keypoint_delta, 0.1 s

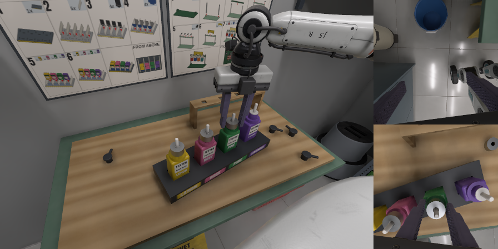R 135 340 391, 0 100 0, 100 0 8, 44. L -400 408 -122, 0 100 0, 85 0 53, 128. Base. Head -32 42. Camera 506, 0 67 75, 100 0 0

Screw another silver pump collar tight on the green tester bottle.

R501500500509500471490500528 L500500500 B500500500
